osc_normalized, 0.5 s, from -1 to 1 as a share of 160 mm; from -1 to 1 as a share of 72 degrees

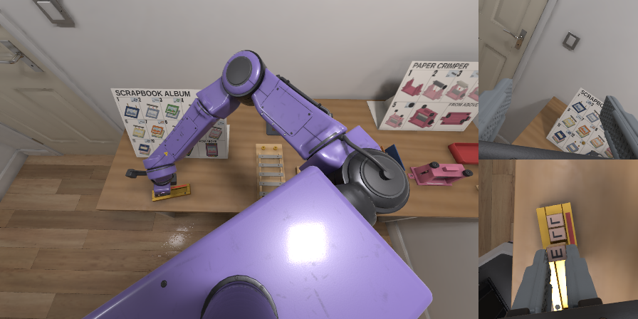R 421 109 867, 12 30 -95, 93 -36 0, 19. L 331 436 1260, 96 -27 -7, -23 -92 32, 94. Base. Head -33 64. Camera 102 -33 1529, 36 -24 -90, -54 -84 0

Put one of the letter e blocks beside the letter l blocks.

[0.003, -0.008, -0.100, 0.000, 0.000, -0.007, 0.66, 0.000, 0.000, 0.000, 0.000, 0.000, 0.000, -1.00, 0.000, 0.000, 0.000, 0.000, 0.000]
